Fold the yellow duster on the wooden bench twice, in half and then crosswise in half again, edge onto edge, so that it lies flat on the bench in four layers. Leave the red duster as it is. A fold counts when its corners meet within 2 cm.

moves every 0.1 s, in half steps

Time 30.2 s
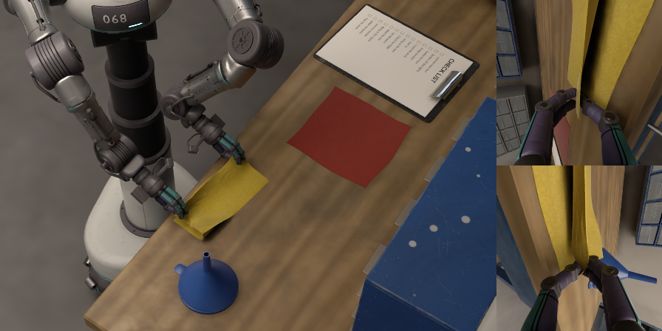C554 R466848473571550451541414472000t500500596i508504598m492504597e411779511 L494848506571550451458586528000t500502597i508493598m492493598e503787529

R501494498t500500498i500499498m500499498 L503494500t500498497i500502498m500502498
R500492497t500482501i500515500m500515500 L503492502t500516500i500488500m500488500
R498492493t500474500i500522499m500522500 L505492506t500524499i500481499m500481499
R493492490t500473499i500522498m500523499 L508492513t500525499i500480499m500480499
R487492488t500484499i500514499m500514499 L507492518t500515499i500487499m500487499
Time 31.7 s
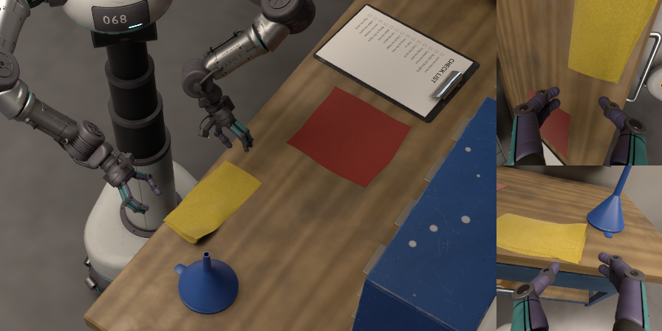C554 R451841477574544450449487415042t500473596i508526597m492526596e380784507 L494837506543585471429552548042t500527596i508473597m492474597e519772540

R488500526579548439500 L493492455522500531500
R493502527581548438500 L492496450521500533500
R495502526581546438500 L491500444522500534500
R499504529582544439500 L491502438524502532500
R503506530582544439500 L491506431522502531500
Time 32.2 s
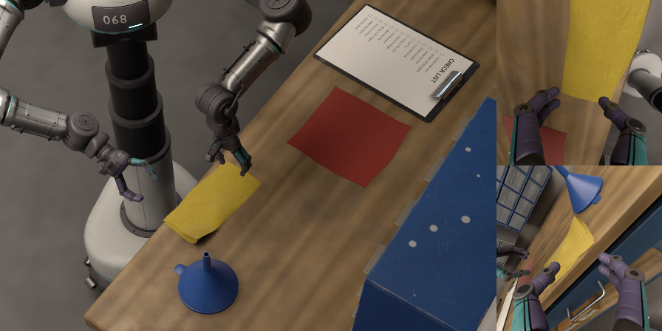C554 R449841483576540448437567460042t500473596i508526597m492526596e368798512 L492836493517598489419521555042t500527596i508473597m492474597e516774538

R505508526575540441500 L491508431520500530500
R503504517547526463500 L495506456511500518500
L498502486502500507500
R502500501
hold
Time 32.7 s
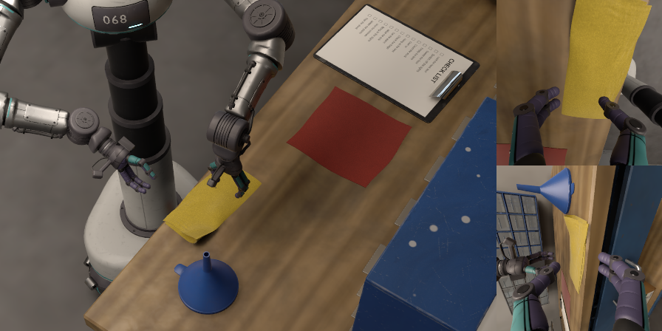C554 R450843488576537447462592510042t500473596i508526597m492526596e365806516 L490837482500600500417500556042t500527596i508473597m492474597e509779532

hold
R499500502500500500500
L494504498500502500500
L480514490500504500500
L471524486500506500500
